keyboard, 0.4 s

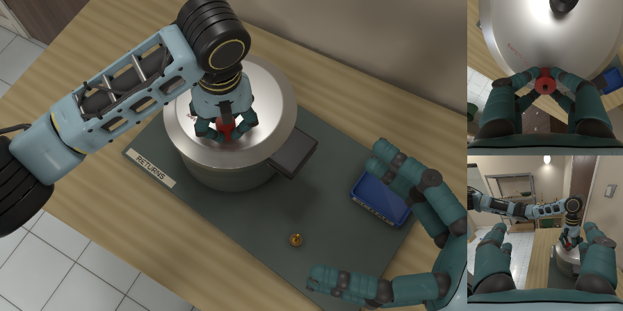R 93 371 98, -86 7 51, 51 4 86, 112, tips 19 -66 131, 19 66 131, -19 66 131, -19 -66 131. L -41 595 313, 0 100 0, 98 0 19, 13, tips 18 14 131, 19 -15 131, -19 -12 131, -19 12 131. Base. Camera 807, -4 92 40, 100 5 0

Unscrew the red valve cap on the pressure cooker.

L> x9 thumb 0 -2 -2 index 0 6 -3 middle 0 8 -4 ring 0 -10 -4
